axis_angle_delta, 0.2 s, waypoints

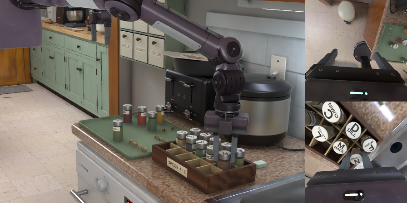R 428 -632 77, 0 0 -100, 67 -74 0, 33. L 510 241 291, 0 0 -100, 0 -100 0, 110. Base. Camera -370 -1468 527, 54 80 -25, 83 -55 1

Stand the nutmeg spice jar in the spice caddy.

right position: 0.0 0.0 -0.1; rotation: 0.83 0.55 0.03 0.1; gripper: 4.3
left position: 0.0 0.0 0.0; rotation: -0.67 -0.74 0.04 0.1
base: 0.0 0.0 0.0
